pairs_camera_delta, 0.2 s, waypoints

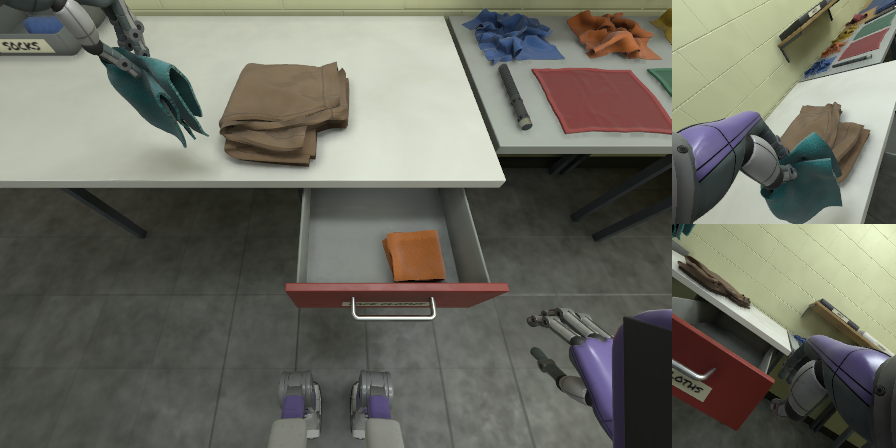R 312 176 398, 0 0 100, 0 -100 0, 32, tips 15 24 124, 21 70 125, 4 70 125, -12 70 121. L -291 -241 384, 8 34 94, -53 81 -24, 4, tips 18 -32 125, 22 -52 126, 4 -51 126, -12 -44 120. Base. Head 0 62. Camera 1252, 0 -47 -88

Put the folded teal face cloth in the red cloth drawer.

R: position x=+0 y=+0 z=+0 grip=-1 thumb thumb_x=+0 thumb_y=-1 thumb_z=+0 index index_x=+0 index_y=+1 index_z=+0 middle middle_x=+0 middle_y=+0 middle_z=+0 ring ring_x=+0 ring_y=+1 ring_z=+0 | L: position x=+23 y=+25 z=-15 rotation rx=-1.0 ry=+2.4 rz=+5.5 grip=-3 thumb thumb_x=+2 thumb_y=-42 thumb_z=-22 index index_x=-4 index_y=+28 index_z=-14 middle middle_x=+0 middle_y=+14 middle_z=-8 ring ring_x=+1 ring_y=+3 ring_z=-1 | base forward=+0 left=+0 turn_left=+0.0
